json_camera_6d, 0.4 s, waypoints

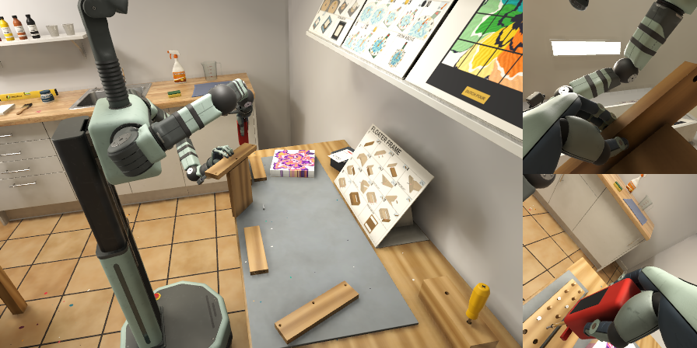R -83 -185 1404, 4 86 51, -16 -50 85, 35, tips 14 13 104, 17 60 105, 3 61 105, -12 59 102. L -124 -57 1218, 72 21 -67, 16 88 45, 11, tips 13 -27 104, 19 -51 106, 4 -51 105, -11 -52 102. Base. Camera 816, -7 -85 -53
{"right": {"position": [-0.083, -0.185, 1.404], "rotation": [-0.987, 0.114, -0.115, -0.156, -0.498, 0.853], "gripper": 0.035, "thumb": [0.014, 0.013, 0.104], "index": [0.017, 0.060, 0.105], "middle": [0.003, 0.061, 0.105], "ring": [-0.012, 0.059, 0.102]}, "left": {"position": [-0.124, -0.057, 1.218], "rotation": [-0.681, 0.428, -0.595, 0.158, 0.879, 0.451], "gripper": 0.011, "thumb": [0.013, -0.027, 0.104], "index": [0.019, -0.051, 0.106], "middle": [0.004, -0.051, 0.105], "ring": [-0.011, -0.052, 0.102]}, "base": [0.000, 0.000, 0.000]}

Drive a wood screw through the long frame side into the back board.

{"right": {"position": [-0.085, -0.201, 1.394], "rotation": [-0.987, 0.113, -0.114, -0.155, -0.499, 0.853], "gripper": 0.020, "thumb": [0.019, 0.067, 0.075], "index": [0.017, 0.028, 0.089], "middle": [0.004, 0.044, 0.098], "ring": [-0.010, 0.052, 0.101]}, "left": {"position": [-0.124, -0.056, 1.219], "rotation": [-0.681, 0.428, -0.595, 0.157, 0.878, 0.452], "gripper": 0.000, "thumb": [0.017, -0.063, 0.084], "index": [0.016, -0.024, 0.092], "middle": [0.004, -0.039, 0.099], "ring": [-0.011, -0.048, 0.100]}, "base": [0.000, 0.000, 0.000]}
